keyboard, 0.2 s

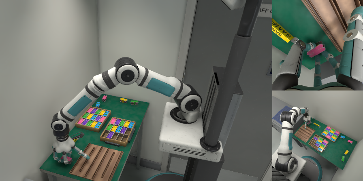R -336 895 768, 0 100 0, -33 0 -95, 27, tips 0 -23 147, 111 -36 131, 12 17 147, -12 17 147, -109 -35 133. Base. Camera 917, 2 51 86, 100 -4 0

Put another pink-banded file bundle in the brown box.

> r3 x4 thumb 0 2 0 index -2 1 1 middle -1 -1 0 ring -1 1 0 little 1 0 2
